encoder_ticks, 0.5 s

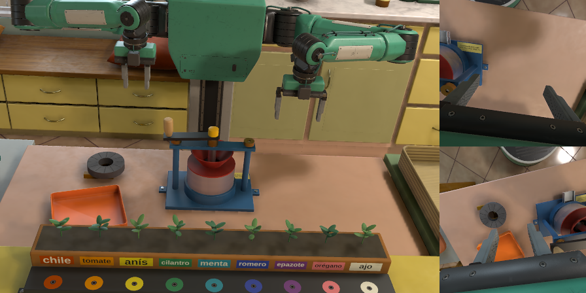R joints 110 53 -87 121 -70 100 -111, 463 -226 1071, 0 0 -100, 0 100 0, 50. L joints 104 54 -89 114 103 -97 62, 514 247 1026, -1 0 -100, 0 100 0, 110. Torso joints 563. Base. Camera 1836 -24 1791, -83 3 -56, 0 100 6
3302,2654,1055,3420,1250,3181,789,50,3231,2659,1032,3349,3214,940,2748,110,563,0,0,2048

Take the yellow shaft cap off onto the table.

3302,2655,1055,3419,1249,3180,787,50,3231,2657,1031,3347,3214,940,2748,110,563,12,-10,2070
